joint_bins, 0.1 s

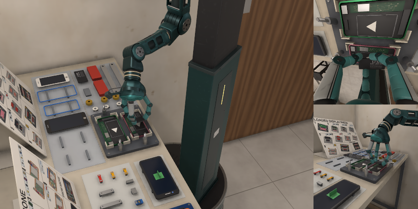R joints -87 -10 101 35 -53 139, 23 325 54, -17 11 -98, 45 -88 -18, 34, tips 0 -18 153, 16 9 152, -34 19 153. Torso joints 825. Base. Camera -661 1200 1030, 43 -64 -63, -82 -58 3

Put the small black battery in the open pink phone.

129 128 126 129 130 126 33 128 128 128 128 128 128 128 128 128 128 128 128 128
